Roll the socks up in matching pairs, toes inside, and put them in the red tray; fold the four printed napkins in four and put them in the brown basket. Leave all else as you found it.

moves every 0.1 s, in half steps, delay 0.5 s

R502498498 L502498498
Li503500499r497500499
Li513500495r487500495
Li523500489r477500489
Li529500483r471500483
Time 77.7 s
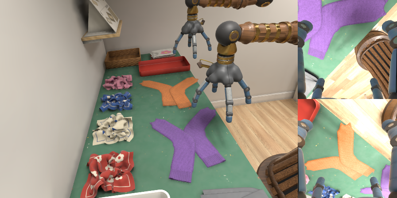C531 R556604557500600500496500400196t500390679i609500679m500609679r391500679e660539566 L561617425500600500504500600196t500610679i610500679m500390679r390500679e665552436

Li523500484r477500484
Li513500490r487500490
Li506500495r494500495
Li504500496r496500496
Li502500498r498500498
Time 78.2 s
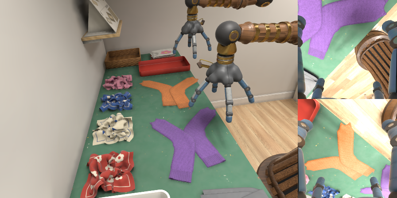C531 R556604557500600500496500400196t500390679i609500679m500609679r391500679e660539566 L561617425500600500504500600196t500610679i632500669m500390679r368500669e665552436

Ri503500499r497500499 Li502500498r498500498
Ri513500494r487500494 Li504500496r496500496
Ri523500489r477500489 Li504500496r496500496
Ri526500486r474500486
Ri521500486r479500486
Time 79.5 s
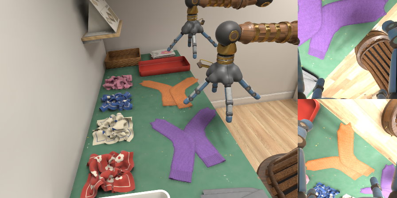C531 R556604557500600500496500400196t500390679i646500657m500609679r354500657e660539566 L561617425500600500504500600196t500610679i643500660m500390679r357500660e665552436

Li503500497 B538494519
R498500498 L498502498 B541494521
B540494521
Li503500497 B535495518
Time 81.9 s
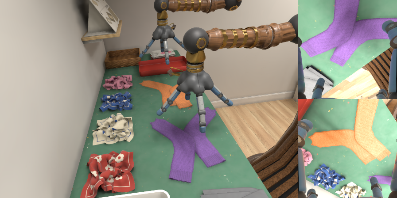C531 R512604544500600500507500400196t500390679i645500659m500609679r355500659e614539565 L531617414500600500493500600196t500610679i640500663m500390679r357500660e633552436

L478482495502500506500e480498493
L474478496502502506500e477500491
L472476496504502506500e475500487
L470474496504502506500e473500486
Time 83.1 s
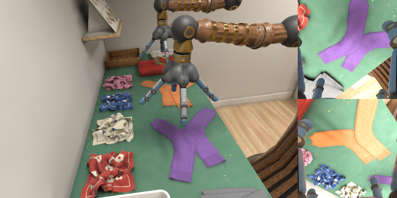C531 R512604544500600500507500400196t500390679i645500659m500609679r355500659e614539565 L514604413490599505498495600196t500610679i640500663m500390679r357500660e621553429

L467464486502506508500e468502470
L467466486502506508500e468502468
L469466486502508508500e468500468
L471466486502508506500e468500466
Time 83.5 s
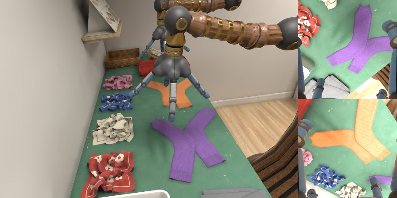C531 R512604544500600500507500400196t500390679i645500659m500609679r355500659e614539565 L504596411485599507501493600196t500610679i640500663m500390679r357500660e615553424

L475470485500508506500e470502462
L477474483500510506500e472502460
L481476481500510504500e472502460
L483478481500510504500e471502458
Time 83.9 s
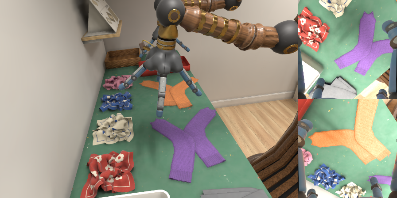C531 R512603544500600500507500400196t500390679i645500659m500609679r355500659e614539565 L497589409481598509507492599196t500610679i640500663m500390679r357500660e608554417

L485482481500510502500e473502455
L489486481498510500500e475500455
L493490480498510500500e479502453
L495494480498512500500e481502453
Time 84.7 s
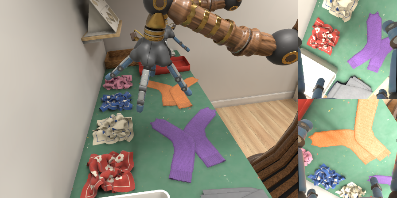C531 R512603544500600500507500400196t500390679i645500659m500609679r355500659e615539565 L487580402479597510522495597196t500610679i640500663m500390679r357500660e597556398

L498498500496528502500e483498457
L498496504496532502500e483496457
L498496508496534502500e483494457
L499498510496534504500e486492459
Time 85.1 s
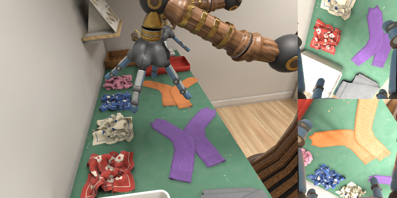C531 R512603544500600500507500400196t500390679i645500659m500609679r355500659e615539565 L487580399481598510534497594196t500610679i640500663m500390679r357500660e594556388

L501502512496536504500e486492461
L505506512496538502500e486492461
L509510510496536500500e488492461
L510514507496536500500e490492461
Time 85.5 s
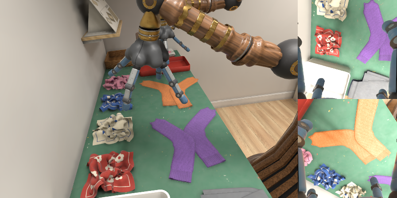C531 R512603544500600500507500400196t500390679i645500659m500609679r355500659e615539565 L486579401482598510555502584196t500610679i640500663m500390679r357500660e591556378

L514520505496536498500e492492460
L520526501496534496500e492494462
L522528497496532496500e494494462
L524530493496530496500e496494460
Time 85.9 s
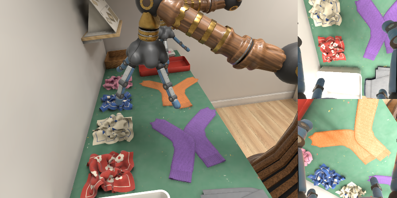C531 R512603544500600500507500400196t500390679i645500659m500609679r355500659e615539565 L486581404483598510576506565196t500610679i640500663m500390679r357500660e590556369

L523532485496530494500e498492460
L523532479496528494500e498494460
L522528473496526496500e500494460
L520526467496524496500e502494460
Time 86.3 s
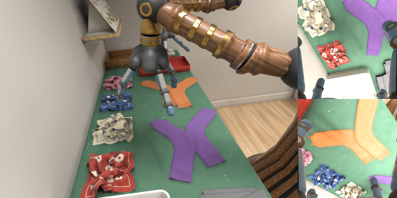C531 R512604544500600500507500400196t500390679i645500659m500609679r355500659e615539565 L490587404488599510591507542196t500610679i640500663m500390679r357500660e589555361

L518524463498522496500e500492462
L516522463498520496500e500492462
L514518461496518498500e502492464
L514518459496516498500e502494468
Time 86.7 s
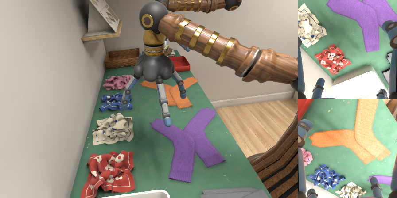C531 R512604544500600500507500400196t500390679i645500659m500609679r355500659e615539565 L495595400493599507598506521196t500610679i640500663m500390679r357500660e590555351

L514518461498514498500e504494470
L514516461498514498500e504494470
L514514463496512498500e502492472
L514514465496510498500e503494476
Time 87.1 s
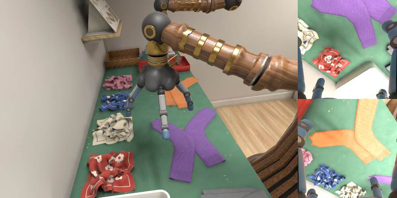C531 R512603544500600500507500400196t500390679i645500659m500609679r355500659e615539565 L498600392496600505600504505196t500610679i640500663m500390679r357500660e592554342

L512514469498510498500e503494478
L512512471498510498500e503494478
L512510471498510498500e503494480
L513510475500508498500e503494484
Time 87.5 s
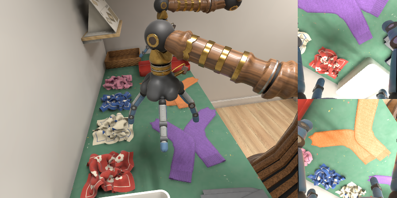C531 R512603544500600500507500400196t500390679i645500659m500609679r355500659e615539565 L500604384497600503600503494196t500610679i640500663m500390679r357500660e594554335

L513510477500506498500e503494486
L511508479498506498500e501494488
L509506483498506498500e499496490
L507504488e498496494
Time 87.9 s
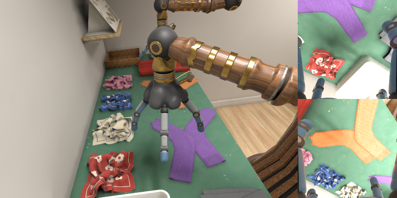C531 R512604544500600500507500400196t500390679i645500659m500609679r355500659e615539565 L502607378498600501599502486196t500610679i640500663m500390679r357500660e596554330

L507504490500502500500e500496494
L506502492500502500500
L506500496500502500500
hold
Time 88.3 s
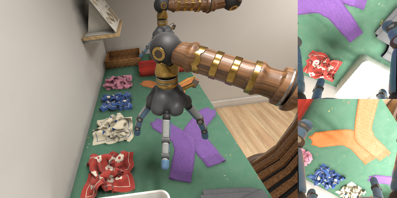C531 R512604544500600500507500400196t500390679i645500659m500609679r355500659e615539565 L504609374500600500598500481196t500610679i640500663m500390679r357500660e597553327

hold
hold
hold
hold
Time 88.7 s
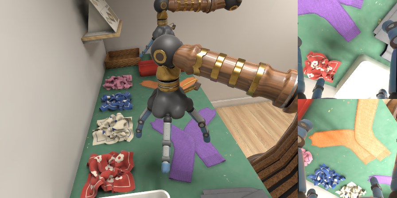C531 R512603544500600500507500400196t500390679i645500659m500609679r355500659e615539565 L505610372500600500598500479196t500610679i640500663m500390679r357500660e598553326

L504498496
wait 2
L502498498
hold
R502498494t500503500m500498500 Lt500497500m500503500r497500497
R497502476500506500500t500509500m500492500 L504500498500494500500t500491500m500509500
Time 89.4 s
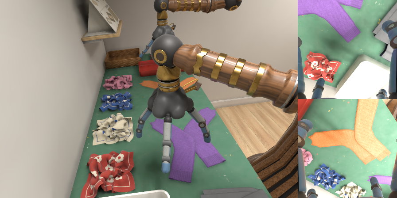C531 R512604544500600500507500400196t500390679i645500659m500609679r355500659e615539565 L505610372500600500598500479196t500610679i640500663m500390679r357500660e599553326

R494508458500514500500t500512500m500488500 L504504498500488500500t500488500m500512500
R491512448500516500500t500510500m500489500 L502506498500488500500t500490500m500511500r497500497
R491512448500514500500t500507500m500489500 L502506496500488500500t500493500m500511500
R491510448502514500500t500505500m500489500 L502504496500488500500t500495500m500511500
R493510448500516500500t500505500m500489500 L502504498500488500500t500495500m500511500
R493510448500516502500t500506500m500489500 L502504498500486500500t500494500m500511500
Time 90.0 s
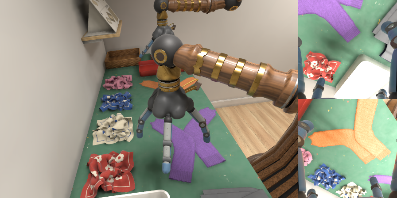C531 R511604541500600500504500400187t500397679i645500659m500604679r355500659e613541563 L506610372500600500598500482187t500603679i640500663m500397679r357500661e599554326

R491510450500514502500t500507500m500489500 L504504498500486502500t500493500m500511500
R491510448500514500500t500508500m500489500 L504504498500488502500t500492500m500511500
R491510448500514500500t500508500m500489500 L504506498500488500500t500492500m500512500
R491512450500514500500t500508500m500489500e475506475 L502506498500488500500t500492500m500512500
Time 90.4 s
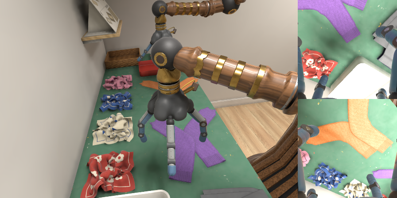C531 R509607530501600500492500400163t500407679i645500659m500589679r355500659e609544557 L505611372500600500600500492163t500593679i640500663m500411679r358500661e599555327

R491512450500516502500t500508500m500488500e475504475 L502504498500488500500t500492500m500512500
R491510448500516502500t500508500m500488500 L502504496500486500500t500492500m500512500
R491510448500514500500t500508500m500488500 L502504496500486500500t500492500m500512500
R491510448500514500500t500509500m500487500 L504504498500488500500t500491500m500512500
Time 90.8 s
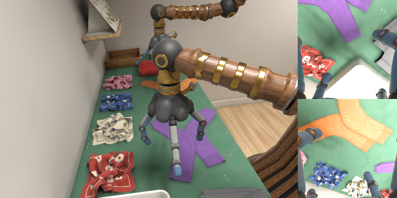C531 R506610519501600500480500402140t500416679i645500659m500576679r355500659e605547551 L505613372500600500600500502140t500584679i640500663m500424679r358500661e600556329

R491510450500516502500t500511500m500487500 L504504500500488500500t500489500m500513500
R491510450500516502500t500512500m500487500 L502504500500488502500t500488500m500513500
R491510448500514502500t500512500m500487500 L502504498500488502500t500488500m500513500
R493510448500514500500t500513500m500487500 L502504498500488500500t500487500m500513500
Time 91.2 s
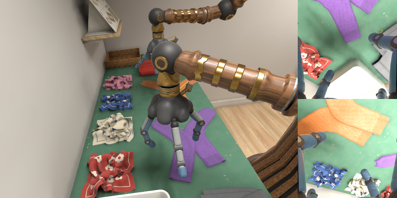C531 R503613508500600500468500405116t500426679i645500659m500562679r355500659e600549545 L505614371500600500599500512116t500574679i640500663m500439679r358500661e601557330

R493510450500514500500t500513499m500487499 L502504498500486500500t500487500m500513500
R489510451500514502500t500513499m500487499 L502504498500486500500t500487500m500513500
R491512450500516502500t500513500m500494500 L504506498500488500500t500487499m500506499
R493512450500516502500t500511500m500495500 L504506498500488500500t500487499m500505499
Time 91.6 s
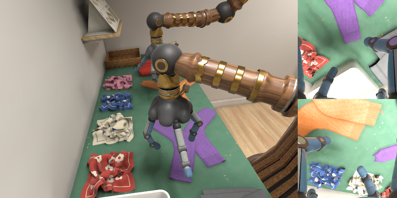C531 R501616497500600500457500410087t500440679i645500659m500547679r355500659e596551538 L505615371500600500598500522087t500560679i640500663m500454679r358500661e602558331

R491510448500514502500t500511500m500497500e474496469 L504504498500488502500t500487500
R491510448500514500500t500503500m500498499 L502504498500488502500t500499499i506500495m500504498
R491510450500514500500t500507497i499500500m500487495r501500500 L502504498500486500500t500491495i503500497m500518492r499500499e494496500
R491510450500516502500t500502500i501500499m500499500r499500499 L502504498500486500500t500496500i505500495m500500501r496500496
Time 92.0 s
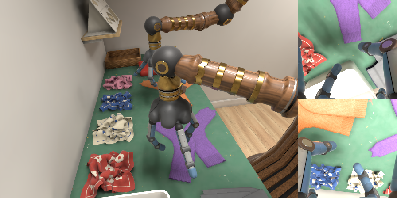C531 R498619486500600500447500415055t500456679i645500659m500531679r355500659e592552531 L505617371500600500595500532055t500543679i640500663m500469680r358500661e602559333

R491510450500516502500t500503501 L504504498500488500500t500491497i501500499m500508496r497500497
R493512450500514500500t500501501 L504504500500488500500t500484493i494500505m500519489r500500499
R491510452498514502500t500503499m500497499 L502506500500488500500t500501502i502500499m500494503r495500495
R494510466498510502500t500512494i499500501m500482491r501500501 L502510500t500501501i499500500m500499501r495500496
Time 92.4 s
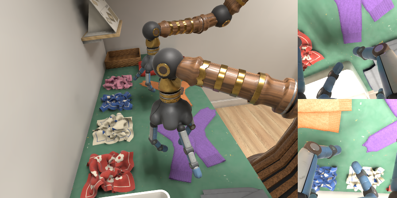C531 R496621475501600500437501422041t500467679i645500659m500528678r355500659e587552524 L505618371500600500591500541040t500533678i642500661m500474678r358500661e603560333

R499514482t500501500i502500498m500498499r498500498 L502516498t500509506i505500496m500483508r494500495
R499514488500502502500t500498502i503500497m500507503r497500497 L502518498r495500496
R497514488 L502518500r495500496
R497512486500502500500i504500496r496500496 L502518500
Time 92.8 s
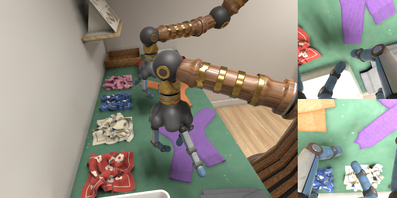C531 R493624464501600501428501430036t500471679i644500660m500526679r356500660e583551516 L505619370500600500587500550008t500518672i642500661m500490670r362500664e603560334

R497512486 L502518500r498500498
R499514488500502500500 L500518498r498500498
R499514488500502502500 L502518498
R499514488500502502500 L502518500
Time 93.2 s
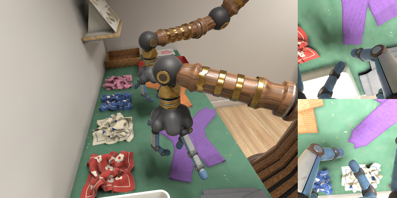C531 R492628460500600500426500433031t500473678i643500660m500524678r357500660e582552513 L505623370500600500586500551032t500526679i646500657m500475678r357500660e604561335

R499514488 L502518500
R499514488500502500500 L502518498
R497514486 L502518498
R497512486500502502500 L500518498
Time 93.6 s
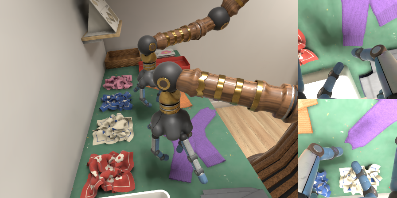C531 R491631457501600500425501434035t500473679i643500660m500527679r357500660e580551510 L505628370500600500586500551035t500527679i645500658m500473678r356500659e604561336

R499512488500504502500 L500518498
R499514488 L502518498e492494498
R499514488498502500500 L502518500
R499512486 L502518498
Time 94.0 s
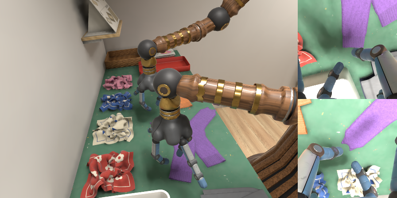C531 R490635454500600500424501435035t500472679i643500660m500527679r357500660e579551507 L505632370500600500586500551035t500527679i645500658m500473678r356500659e604562337

R497512488500502500500 L502518500
R497514488 L502518500
R499512488500502502500 L502518498
R502506492
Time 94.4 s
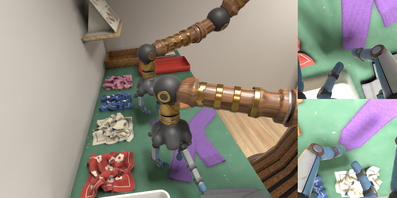C531 R489638451500600500423500437035t500472679i643500660m500527679r357500660e578551504 L504637369500600500586500551035t500527679i645500658m500473678r356500659e604562337

L502500502
hold
hold
R502498502 L502498500
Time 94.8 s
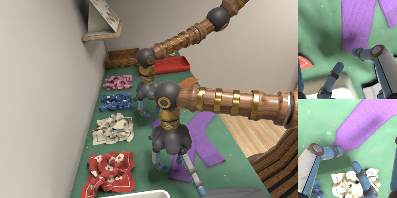C531 R488642449500600500422501438035t500472679i643500660m500527679r357500660e576550500 L504641369500600500586500551035t500527679i645500658m500473678r356500659e604562337

hold
hold
R504496502
L502498502
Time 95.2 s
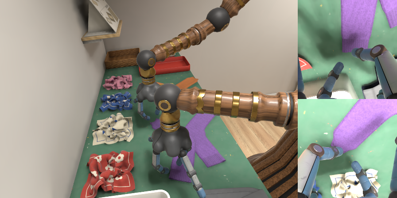C531 R488642448500600500421500438035t500472679i643500660m500527679r357500660e577550500 L504642369500600500586500551035t500527679i645500658m500473678r356500659e604562338

hold
R502498500
hold
R502504500 L502504500
R502518500e487490489 L502518500
R502526502 L500526502
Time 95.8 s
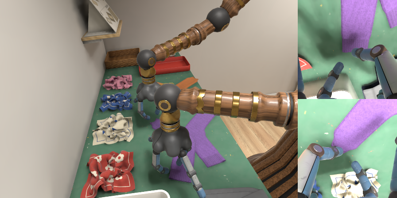C531 R488642448500600500421500438035t500472679i643500660m500527679r357500660e577550500 L504642369500600500586500551035t500527679i645500658m500473678r356500659e604562338

R502528502 L500528502
R504528500 L500528502
R504526500 L502528502
R504522500 L502522502
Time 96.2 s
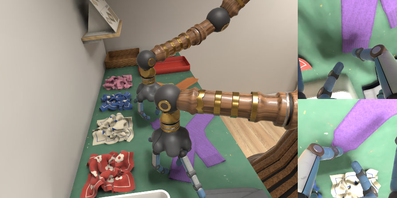C531 R488644448500600500421500438035t500472679i643500660m500527679r357500660e576550500 L504644369500600500586500551035t500527679i645500658m500473678r356500659e604562338

R502514502 L504514500
R502508502 L502508500
R502506500 L502508500
R502508500 L502510500
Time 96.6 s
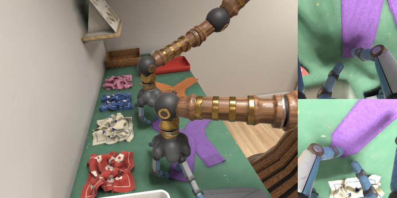C531 R488651448500600500421500438035t500472679i643500660m500527679r357500660e576550497 L504651370500600500586500551035t500527679i645500658m500473678r356500659e602562340

R502508500 L504510500r498500498
R502504500 L504510500r501500501
Lr501500501
Lt500501500r501500501
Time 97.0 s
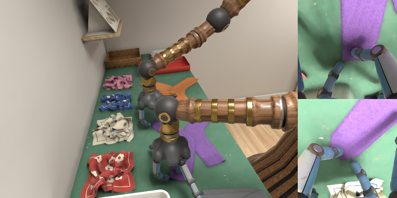C531 R488654448500600500421500438035t500472679i643500660m500527679r357500660e576550496 L504654370501600499586500551035t500527679i645500658m500473678r355500658e602561341

Lr501500500
hold
Rt500504501i503500497m500495500r497500497 Lt500496500m500504500
hold
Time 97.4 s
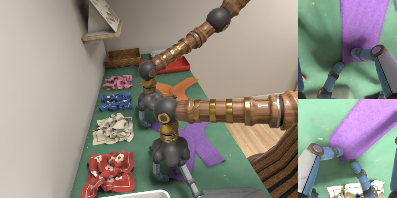C531 R488655448500600500421500438035t500473678i643500660m500527679r357500660e575550495 L504655370501600498586500551034t500526679i645500658m500473678r353500657e601561342

Rt500499500m500494500 Lt500496500m500504500
R502504500t500498499m500494499 Lt500496500m500504500
Rm500494499 Lt500496500m500504500
Rm500494500 Lt500495500m500505500
Rm500495500 Lt500495500m500505500
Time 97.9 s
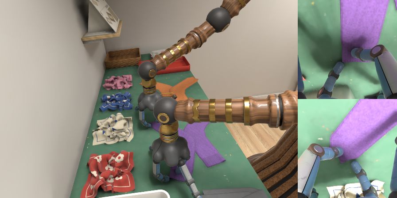C531 R488654448500600500421500438031t500474680i643500661m500524679r357500661e575550495 L504655370502600498586500551029t500524679i645500658m500475679r354500658e600561342

Rm500495500 Lt500495500m500505500
Rm500494500 Lt500499500m500505500
Rm500495500 Lm500505500
Rm500494500 Lm500505500
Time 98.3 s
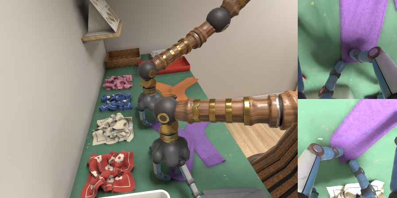C531 R488655448500600500422500438025t500473678i642500661m500518679r358500661e575550494 L504655370502600498586500551021t500520679i645500658m500480679r354500658e600561342

Rm500493499 Lm500506500
Rm500492501 Lm500506500
Rm500492500 Lm500507500
Rt500505498i503500497m500489495r497500497 Lm500507501
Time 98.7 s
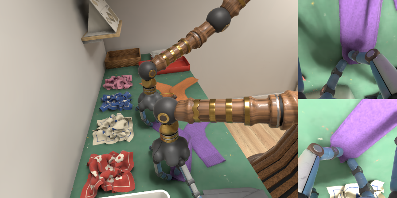C531 R488655448500600500422500438020t500473678i642500661m500512680r358500661e575550494 L504655370502600498586500551013t500517679i645500658m500485679r354500658e600561342

Rt500517492i500500499m500476481r500500499 Lt500499500m500507500
Rt500526486i496500503m500464468r504500503 Lt500488494i499500501m500517488r501500501
Rt500524485i494500505m500470471r506500505 Lt500477486i495500504m500532474r505500504
Ri495500504m500473477r505500504 Lt500470480i491500507m500541463r509500508
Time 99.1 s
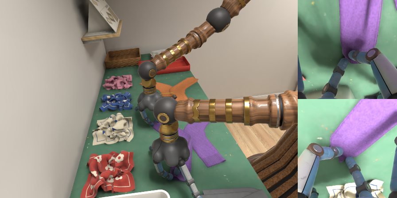C531 R487654448499600500422499438014t500472679i642500661m500505681r358500661e575550495 L504655370502600498586500551007t500518679i645500658m500492680r354500658e600561342

Ri496500503r504500503 Li492500507m500541465r512500510
Ri496500503r504500503 Li492500506r512499510
Lt500474482i492500506m499543464r511500508
Li492500505r510500508
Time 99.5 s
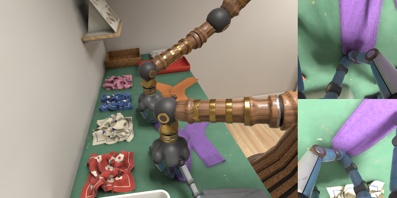C531 R488655448500600500421500438000t500481676i635500667m500491671r365500667e575550495 L504655370502600498586500551000t500515678i644500660m500497679r354500658e600561342

Ri498500501r502500501 Li492500505
Li494500504r508500506
Li493500504r508500506
Ri497500502r503500502 Li496500502
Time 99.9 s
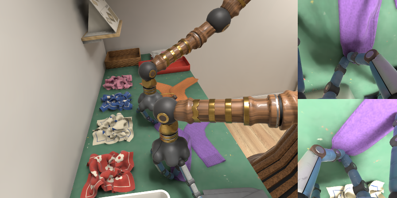C531 R488655448500600500421500438000t500479676i631500670m500491672r369500670e575550495 L504655369502600497586500551000t500513677i633500668m501495680r356500659e600561342

Ri496500502r504500502 Li498500501r508500506
Li498500501
Li497500501r508500506
R502496500i496500502r504500502 Li498500501
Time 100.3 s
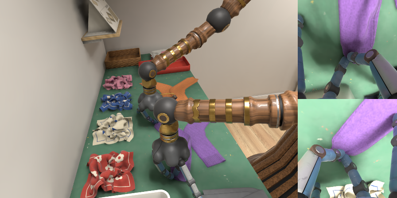C531 R488655448500600500421500438000t500479676i629500671m500491672r371500671e575550495 L504655369502600497586500551000t500513677i625500673m501495680r355500658e600561341

Ri496500502r504500502 Li498500501
R502498502i496500502r504500502 Li497500501
Ri497500501r503500501 Li498500501
Ri497500501r503500501 Li498500500
Ri497500501r503500501 Li498500501
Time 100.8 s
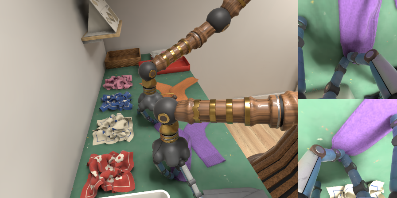C531 R488655448500600500421500438000t500479676i624500674m500491672r376500674e575550495 L504655369501600498586500551000t500513677i620500676m501495680r355500657e601561341

Ri497500501r503500501
hold
Li499500500
hold
hold
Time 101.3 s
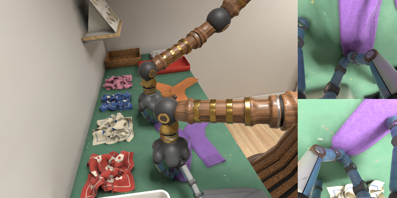C531 R488655448500600500421500438000t500479676i616500677m500491672r384500677e575550495 L504655369501600498586500551000t500513677i616500677m501495680r354500657e601561341

R502490500 L502496502
R502482500 L502488502
R504480500 L502484502
R504480500m500473476 L504482502r508500506
R504480502t500497503i530500481m500512509r470500481 L504480502r508500506e497496490
R502480502t500500502m500511508 L502478500r508500505
R502482500t500502501m500515505 L502480498r508500505
